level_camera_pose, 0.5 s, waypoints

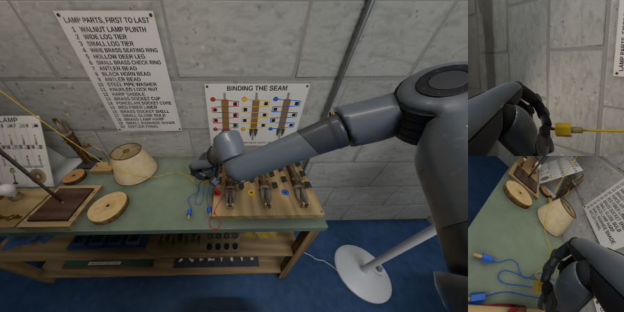R -103 428 384, 5 98 18, -91 -2 41, 0, tips 17 38 107, 24 51 109, 6 44 69, -13 41 62. L -608 -183 351, -66 34 66, -40 59 -70, 0, tips 17 -39 108, 24 -50 109, 6 -44 69, -13 -41 61. Base. Head 0 40. Camera 1286, 0 64 77, 100 0 0
R474607346505598518409498541000t500500500i500500500m500500500r500500500 L348454338434534566460559430000t500500500i500500500m500500500r500500500 B500500500 E500500

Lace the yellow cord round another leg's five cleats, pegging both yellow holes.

R495603367513595529416495554000t500502499i500497499 L333441318423523559468566432000t501496498i500504498r500500501
